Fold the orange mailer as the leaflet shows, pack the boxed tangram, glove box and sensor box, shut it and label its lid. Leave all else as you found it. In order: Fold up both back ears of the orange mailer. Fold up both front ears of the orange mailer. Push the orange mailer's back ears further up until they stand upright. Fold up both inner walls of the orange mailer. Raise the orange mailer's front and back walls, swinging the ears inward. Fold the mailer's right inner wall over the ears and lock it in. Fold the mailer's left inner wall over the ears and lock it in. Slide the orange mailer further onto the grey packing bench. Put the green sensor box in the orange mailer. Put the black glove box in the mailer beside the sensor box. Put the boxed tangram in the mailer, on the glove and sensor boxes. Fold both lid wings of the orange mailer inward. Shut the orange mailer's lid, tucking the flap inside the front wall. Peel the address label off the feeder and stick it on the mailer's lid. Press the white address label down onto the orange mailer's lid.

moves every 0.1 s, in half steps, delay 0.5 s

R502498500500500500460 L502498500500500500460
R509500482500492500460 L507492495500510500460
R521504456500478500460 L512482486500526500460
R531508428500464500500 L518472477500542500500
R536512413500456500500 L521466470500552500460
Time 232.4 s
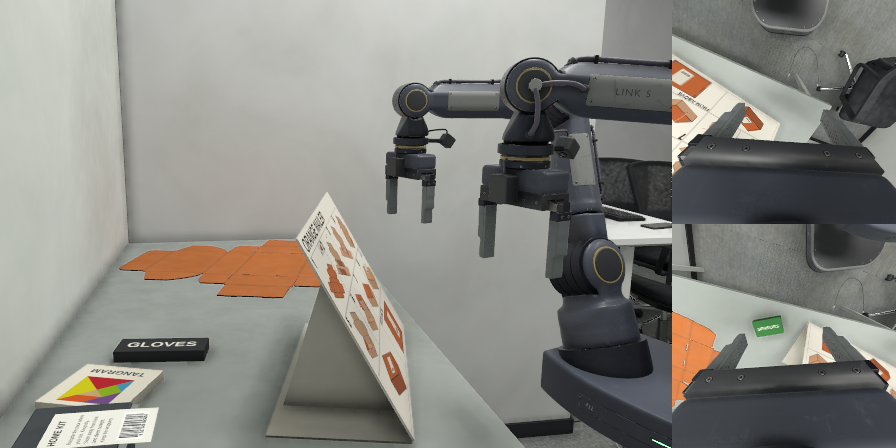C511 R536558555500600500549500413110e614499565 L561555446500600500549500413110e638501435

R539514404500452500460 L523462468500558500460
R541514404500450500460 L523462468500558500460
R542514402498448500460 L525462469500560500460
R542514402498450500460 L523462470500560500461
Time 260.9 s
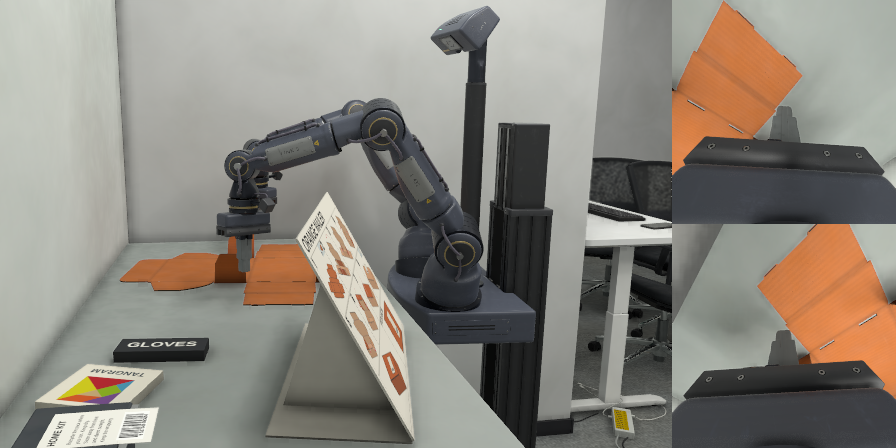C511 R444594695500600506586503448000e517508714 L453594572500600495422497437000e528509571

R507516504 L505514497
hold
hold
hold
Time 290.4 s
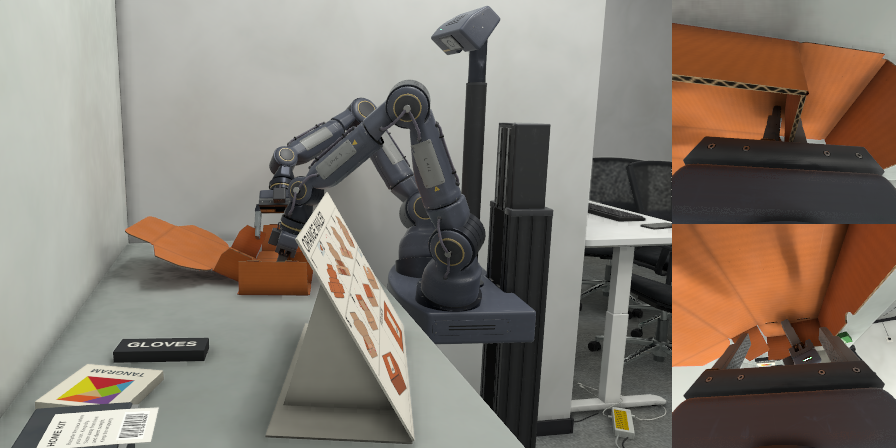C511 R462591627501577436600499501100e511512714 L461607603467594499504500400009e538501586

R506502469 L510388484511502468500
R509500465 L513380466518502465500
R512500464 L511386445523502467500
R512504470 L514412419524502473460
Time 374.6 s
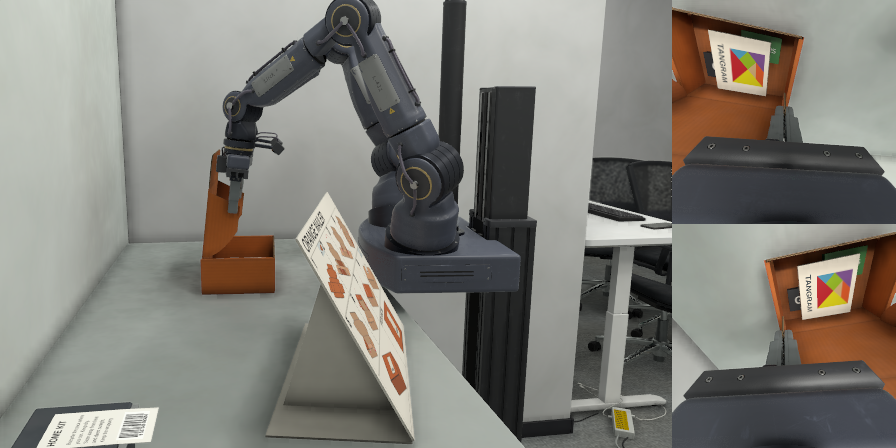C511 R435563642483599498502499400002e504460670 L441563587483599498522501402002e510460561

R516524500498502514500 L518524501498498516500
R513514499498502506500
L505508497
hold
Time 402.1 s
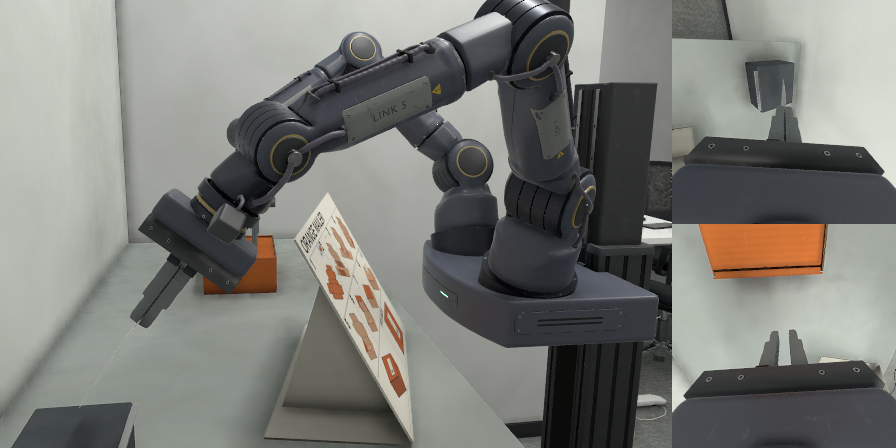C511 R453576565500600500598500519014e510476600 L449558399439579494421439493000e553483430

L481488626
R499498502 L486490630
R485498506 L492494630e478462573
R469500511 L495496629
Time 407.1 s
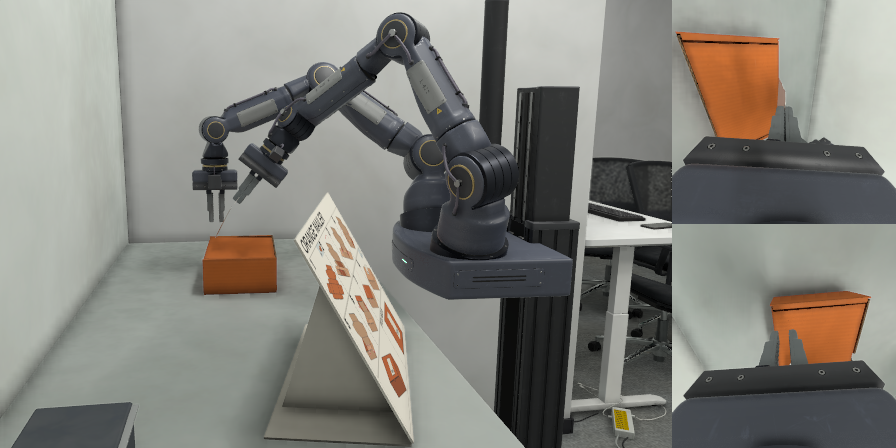C511 R421576638501600499599500515014e489488662 L439558609439579496421439495000e534467584

hold
hold
hold
hold
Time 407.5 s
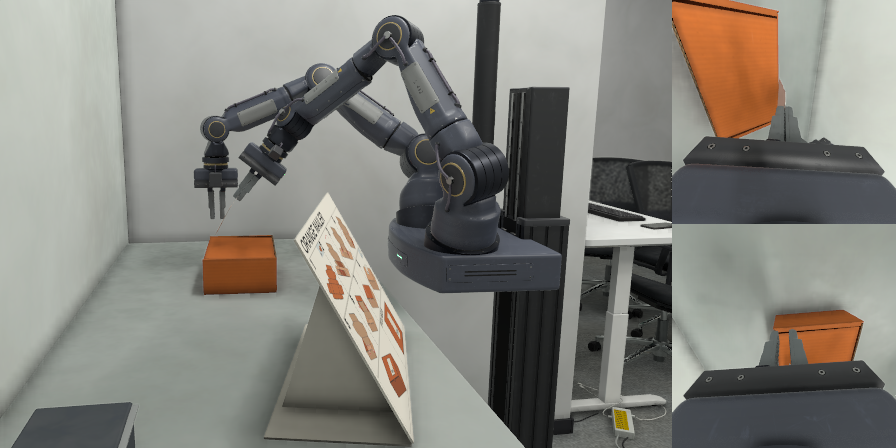C511 R420576646500600499599500515014e488488670 L437558617439579496421439495000e533467592

L506510494506494502500
L507522490510490501500
L507530492
L506530494
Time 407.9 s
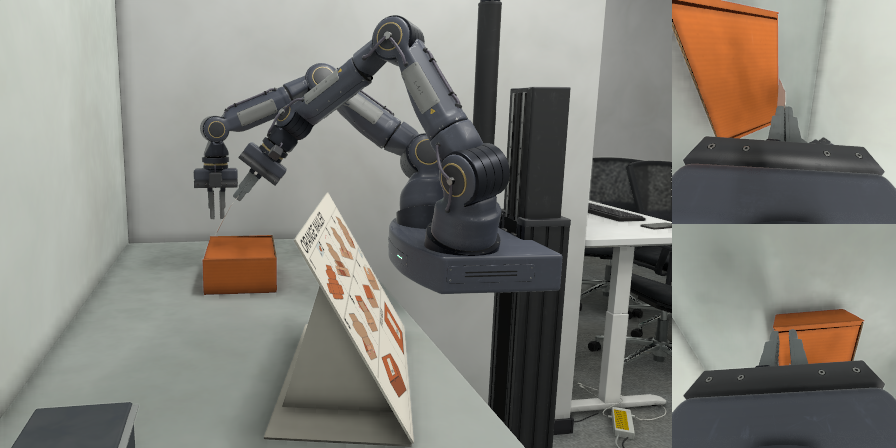C511 R420576646501600499599500515014e488488670 L437558617439579496421439495000e533467592

L517536499
R504498495 L533540502
R512500474502500492500 L542544505
R522502448502500486500 L542546505
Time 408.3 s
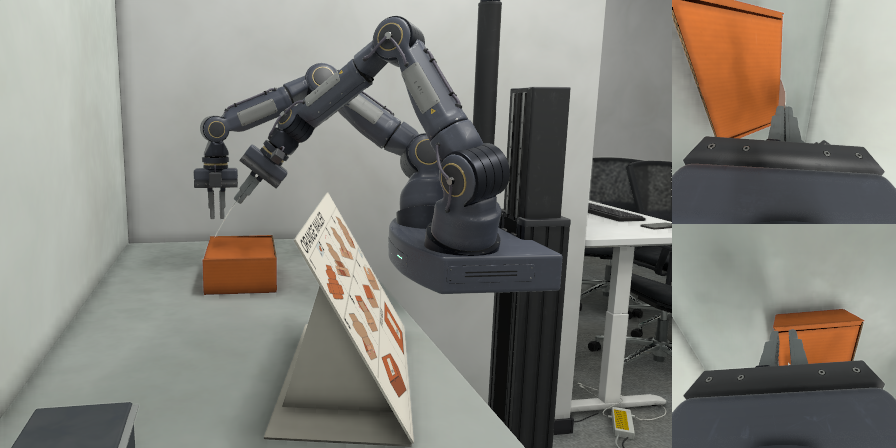C511 R420576646500600500599500515014e488488670 L438560616439579497422439491000e533468594

R530506425504500480500 L537552503
R535508415503500476500 L531556501
R538516411504500474500 L522552503
R539524416505502478500 L513542500
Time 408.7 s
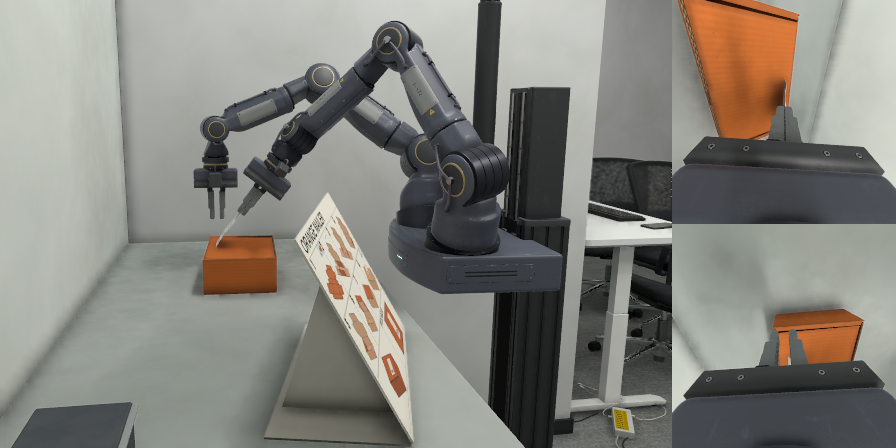C511 R420576645501600500599499515014e488488669 L442569616439579497422439489000e535471600

R530534438504502487500 L508524500
R523542459 L506510500500500500514
R510540482 L504510499
R504530495 L506510500
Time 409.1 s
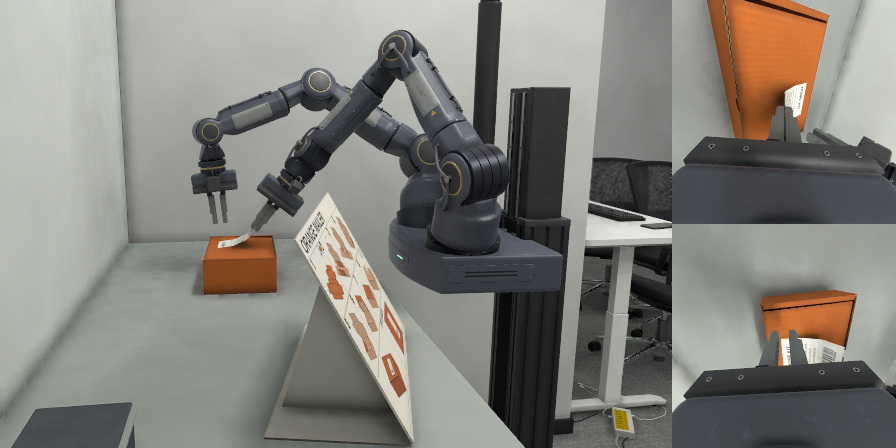C511 R426578630516599502598484515014e483495658 L449580617439579497422439489000e537477610

R500516500 L515506500
R502508501 L523494501
R506490502 L546488506501500498500
R514472502 L560486504501500498540
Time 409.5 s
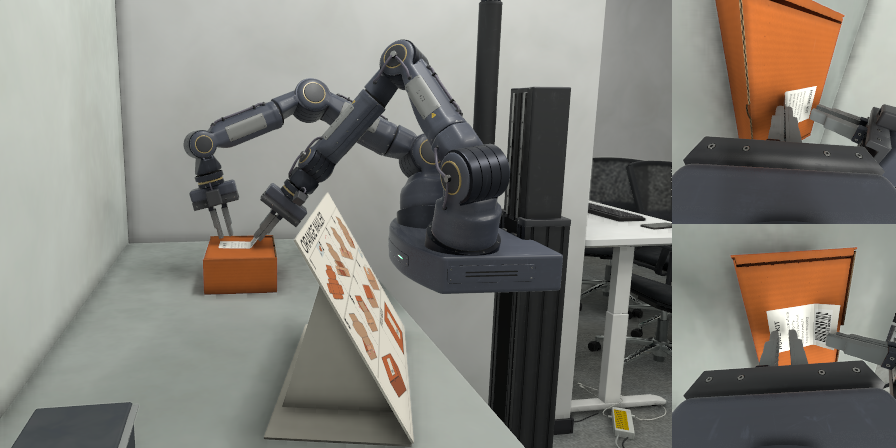C511 R431584619524597504596476514014e481499652 L449583618437578497423437489000e538479613

R536472505 L555480479501504496540
R555486507 L542474446500508494532
R544516505 L534470416501512490500
R518534502 L534468406502514488500
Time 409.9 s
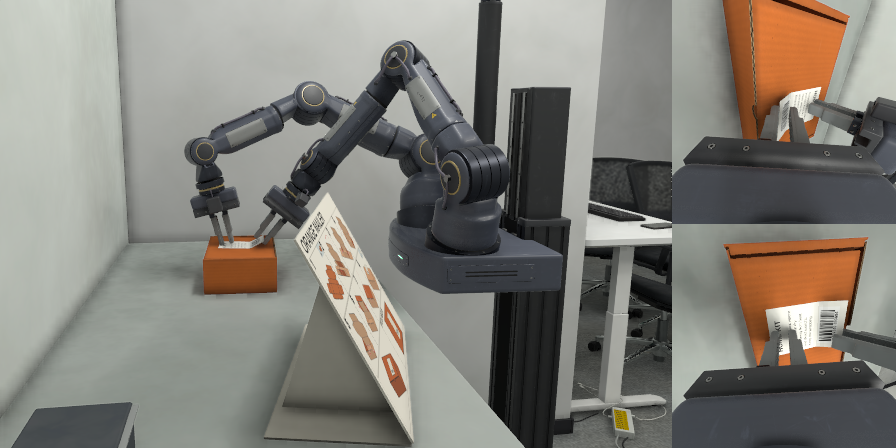C511 R431587618524597504596476514014e481500652 L453584618438579497422438489014e541478614

R506532500 L536466398502514488500
R503508499 L536468404499514489500
R506488500 L534472416499512489500
R512470502499500502500 L527478435500510492500
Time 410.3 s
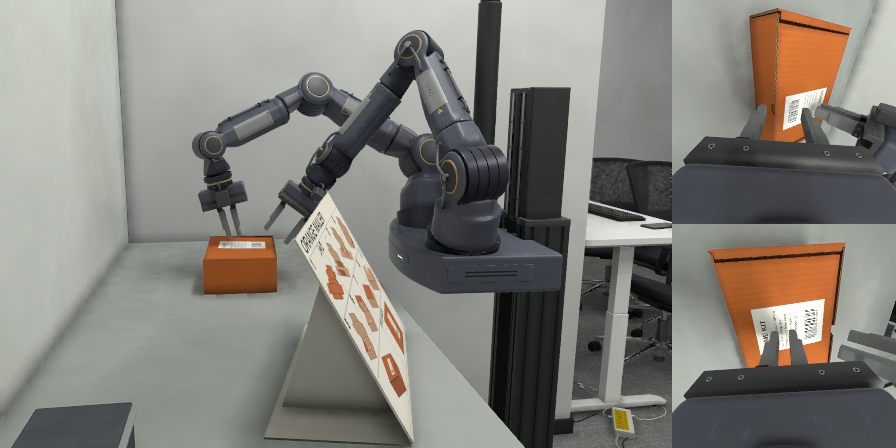C511 R438584620524597504596476514014e484493655 L463580612441581499420441492054e545469605

R530474503496500520500 L516484461
R546490506494500540500
R548510509494500540500
R530530505497498524500
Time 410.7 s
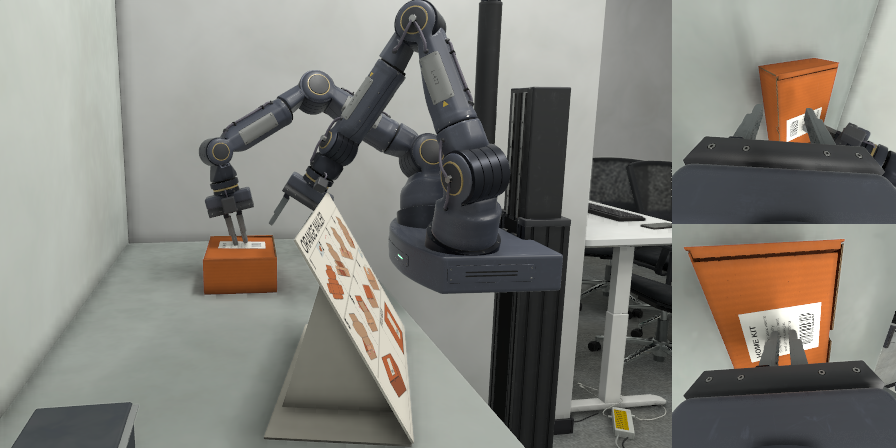C511 R439587620524597504596476514014e484493655 L470573592448585506415448500060e543457577

R510538501
R503524499500500500500
R502502501
R502488501
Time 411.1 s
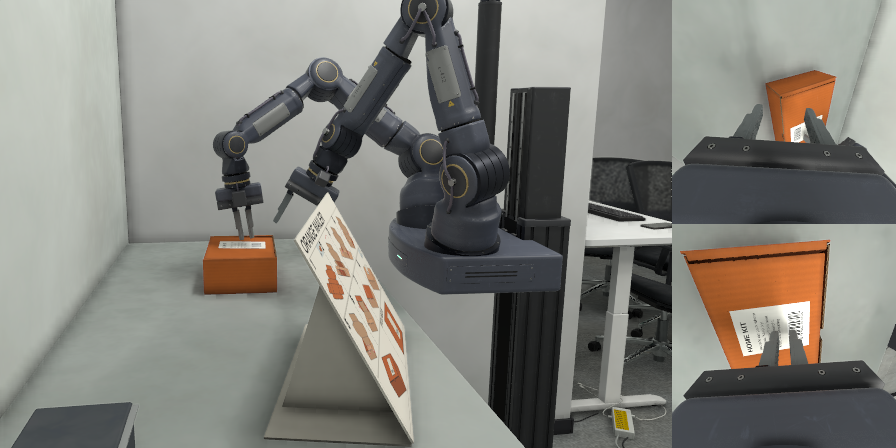C511 R446584621506600501599494514014e494479660 L473571585450587508413450503060e544455567

R502478501
R503480499
hold
hold
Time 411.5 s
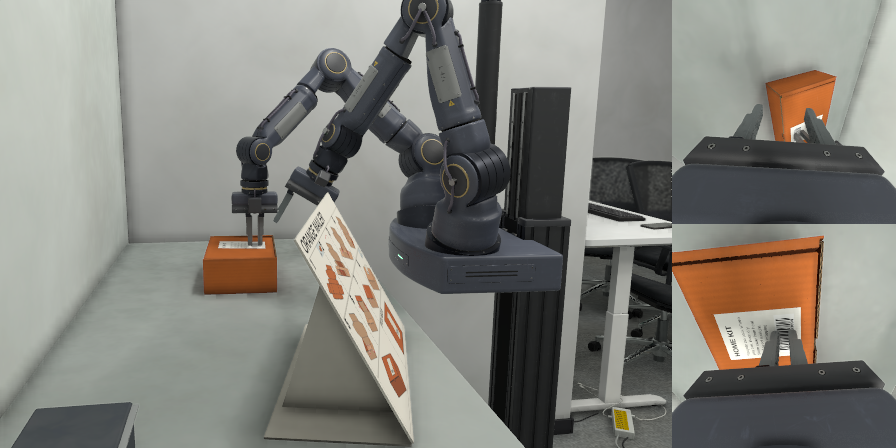C511 R448588621499600500599501515014e494479660 L472571585450587507413450503060e544456568

hold
hold
hold
L501500503
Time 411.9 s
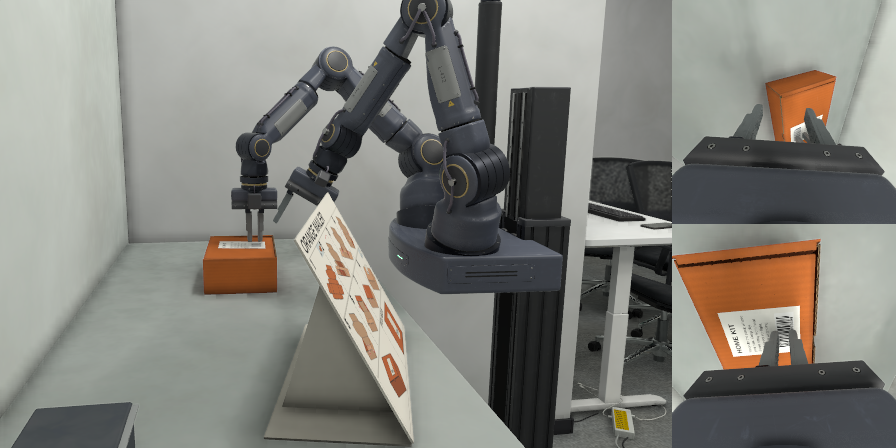C511 R448586621500600500599500514014e495478661 L472571585450587507413450503060e544456568

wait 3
R501466509500500500540
R501436523500502500540
R499428558499502502540
R497446591500502500540
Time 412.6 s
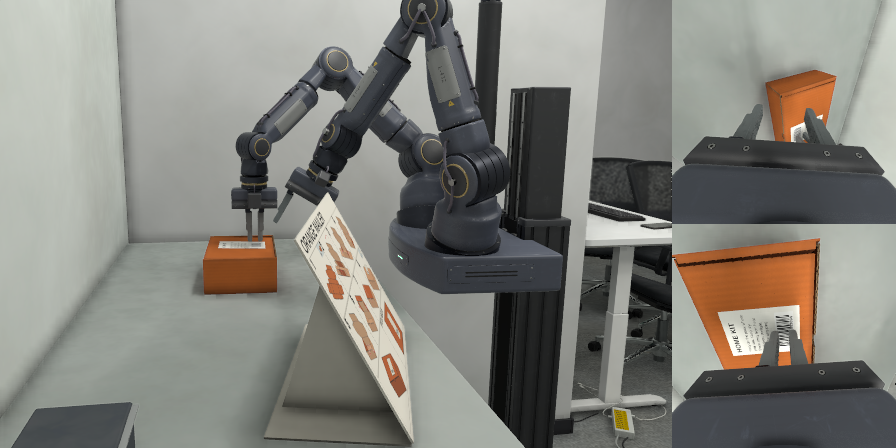C511 R448586621500600500599500514014e495478661 L472571586450587507413450503060e544456568

R495456618500500500540 L502500501
R495464616500500500526
R497470604
R499478577
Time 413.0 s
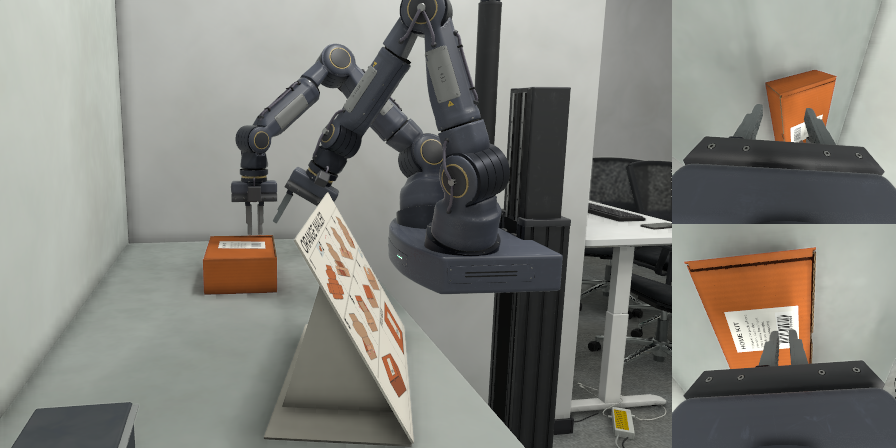C511 R448579623500600500599500514014e498475663 L472571586450587507413450503060e544456568

R499488544
hold
hold
R503498499
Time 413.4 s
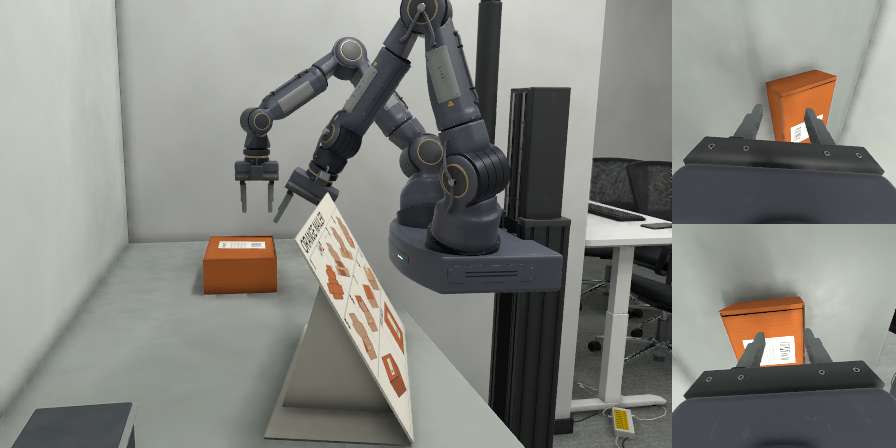C511 R447569647500600500599500513060e508469678 L472571586450587507413450503060e544456568

hold
hold
hold
hold
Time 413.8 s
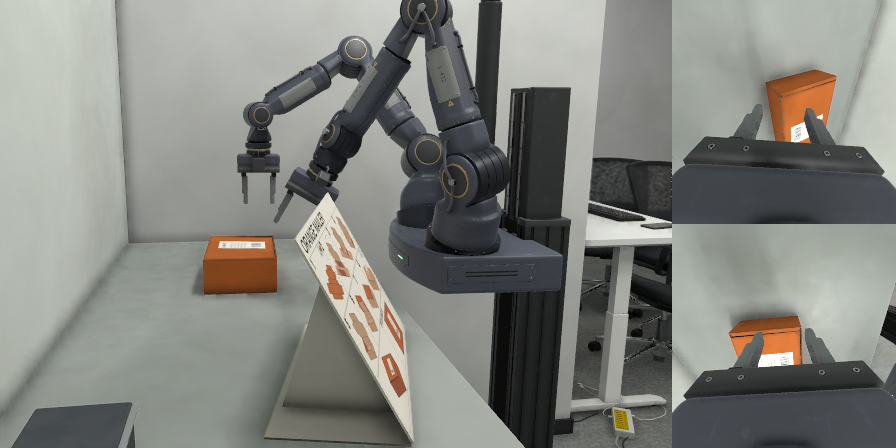C511 R446567655500600500599500513060e509469680 L472571586450587507413450503060e544456568

hold
hold
hold
hold
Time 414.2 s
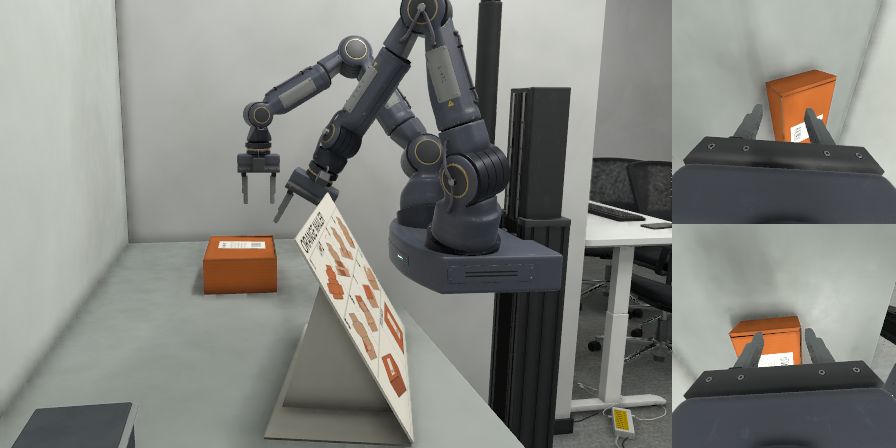C511 R446567655500600500599500513060e509469680 L472571586450587507413450503060e544456568

hold
hold
hold
hold
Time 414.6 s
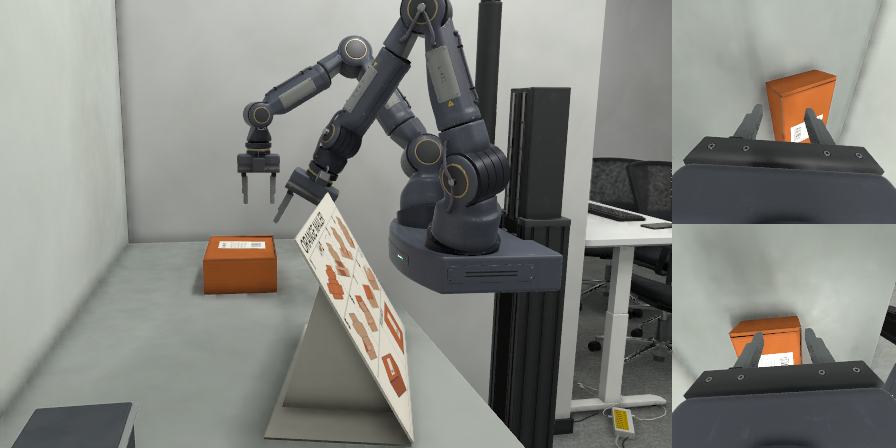C511 R446567655500600500599500513060e509469680 L472571586450587507413450503060e544456568

done
